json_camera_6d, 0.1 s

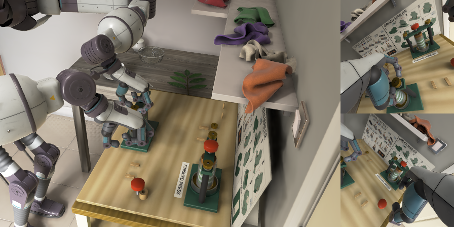R -123 97 899, -3 81 59, 99 -5 13, 29, tips 24 24 134, 25 92 135, 8 54 93. L -127 -15 1125, -4 80 60, -100 0 -6, 7, tips 8 -38 133, 42 -76 135, 9 -55 87. Base. Camera 841, 6 -81 -58
{"right": {"position": [-0.123, 0.097, 0.899], "rotation": [-0.133, -0.588, 0.798, 0.991, -0.052, 0.127], "gripper": 0.029, "thumb": [0.024, 0.024, 0.134], "index": [0.025, 0.092, 0.135], "middle": [0.008, 0.054, 0.093]}, "left": {"position": [-0.127, -0.015, 1.125], "rotation": [0.047, 0.597, -0.801, -0.998, -0.002, -0.060], "gripper": 0.007, "thumb": [0.008, -0.038, 0.133], "index": [0.042, -0.076, 0.135], "middle": [0.009, -0.055, 0.087]}, "base": [0.000, 0.000, 0.000]}

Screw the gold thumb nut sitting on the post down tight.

{"right": {"position": [-0.123, 0.097, 0.899], "rotation": [-0.133, -0.588, 0.798, 0.991, -0.052, 0.127], "gripper": 0.029, "thumb": [0.024, 0.024, 0.134], "index": [0.025, 0.092, 0.135], "middle": [0.008, 0.054, 0.093]}, "left": {"position": [-0.127, -0.015, 1.125], "rotation": [0.046, 0.597, -0.801, -0.998, -0.005, -0.060], "gripper": 0.015, "thumb": [0.020, -0.033, 0.133], "index": [0.031, -0.082, 0.135], "middle": [0.009, -0.055, 0.086]}, "base": [0.000, 0.000, 0.000]}
